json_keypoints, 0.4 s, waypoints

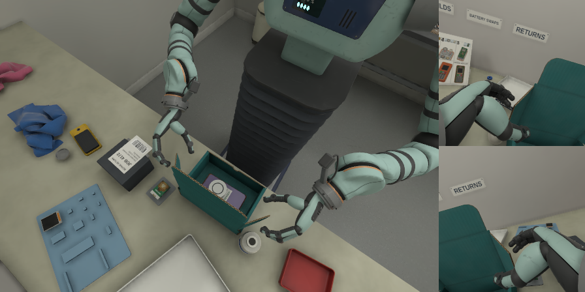R 468 -122 169, 34 79 -51, 91 -42 -5, 50, tips 12 8 104, 18 73 105, 3 70 105. L 468 122 168, 32 -80 -50, -91 -40 6, 50, tips 12 -9 105, 18 -74 105, 3 -70 105. Base. Camera 611 58 638, -42 -22 -88, -55 83 6
{"right": {"points": [426.9, -216.9, 230.8, 435.8, -107.4, 171.0, 499.6, -137.0, 167.7], "thumb": [12.3, 8.3, 104.1], "index": [18.4, 72.6, 104.9], "middle": [3.5, 70.1, 105.0]}, "left": {"points": [430.1, 217.8, 228.7, 436.2, 107.5, 170.2, 500.5, 135.6, 166.2], "thumb": [12.3, -8.8, 104.5], "index": [17.9, -73.6, 104.8], "middle": [3.5, -69.8, 105.1]}, "base": [0.0, 0.0, 0.000]}

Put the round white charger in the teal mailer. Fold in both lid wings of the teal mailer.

{"right": {"points": [489.7, -256.8, 235.5, 473.2, -152.0, 169.5, 541.9, -165.1, 168.5], "thumb": [12.4, 8.2, 104.1], "index": [17.7, 70.4, 105.1], "middle": [3.8, 70.2, 104.9]}, "left": {"points": [493.2, 256.0, 234.2, 474.4, 151.0, 169.5, 542.1, 162.5, 167.6], "index": [17.6, -70.7, 105.6], "middle": [3.6, -69.8, 104.9]}, "base": [-0.1, -0.1, 0.000]}
